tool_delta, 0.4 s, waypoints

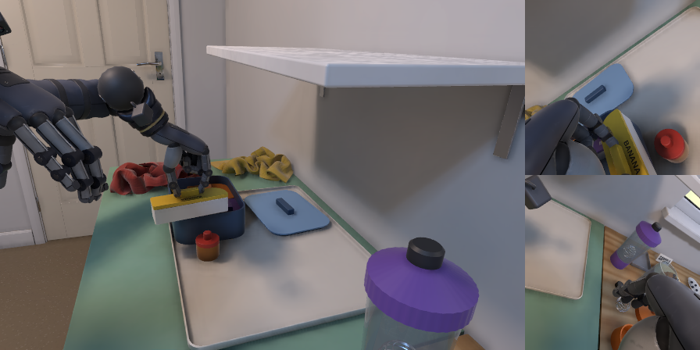R -241 157 363, 0 100 0, 100 0 -6, 96, tips 15 -12 123, 21 106 124, 4 106 125, -13 107 122, -28 104 102. L -134 278 630, 1 100 0, -91 1 -42, 20, tips 15 -21 125, 15 -66 126, 7 -45 62, -10 -43 56, -22 -42 51. Camera 412, 1 36 93, 100 -3 0

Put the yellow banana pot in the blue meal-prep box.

R500500500 L443496499499499429485t500484497i502514496m500500500r500499500l500500500
